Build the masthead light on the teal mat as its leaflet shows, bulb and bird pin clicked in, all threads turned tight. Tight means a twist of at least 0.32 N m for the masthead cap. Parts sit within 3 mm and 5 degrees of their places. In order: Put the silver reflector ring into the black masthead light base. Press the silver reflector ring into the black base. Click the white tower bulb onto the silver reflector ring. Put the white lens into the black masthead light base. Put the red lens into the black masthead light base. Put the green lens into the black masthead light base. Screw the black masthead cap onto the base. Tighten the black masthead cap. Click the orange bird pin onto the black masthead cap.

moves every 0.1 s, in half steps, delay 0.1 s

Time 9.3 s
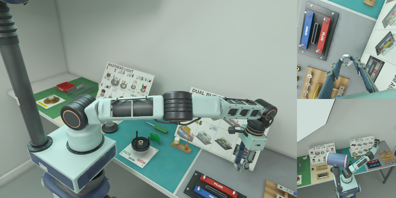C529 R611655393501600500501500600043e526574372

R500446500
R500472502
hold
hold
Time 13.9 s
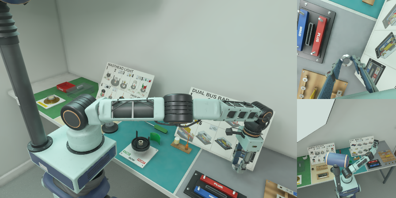C529 R610659395500600500501500600043e527576372

R500428502
R500444500
R502462498
R500474500
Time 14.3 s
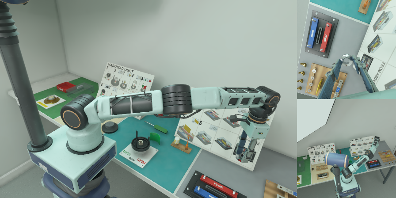C529 R610644395500600500501500600043e525570374

R500488500
hold
hold
hold
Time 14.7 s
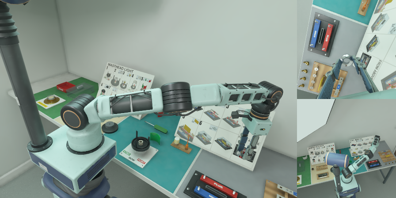C529 R610640395500600500501500600043e525569374

hold
B500502500
B500507500
B501512500
B501516500
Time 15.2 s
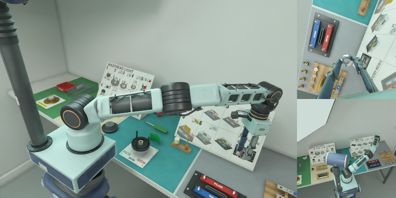C529 R610641396500600500501500600043e524569375

B502520500
B502524500
B502527501
B502530501
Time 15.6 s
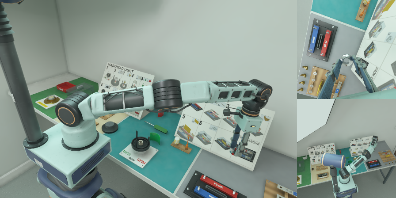C529 R602641401500600500501500600043e517569380

B502533500
B502536500
B502536501
B503537501
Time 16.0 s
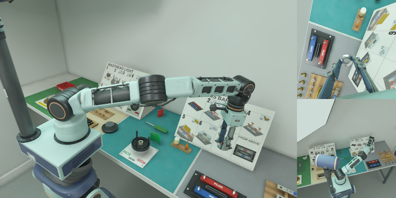C529 R591641409500600500501500600043e506569388

B503537500
B503537500
B502536500
B502534500
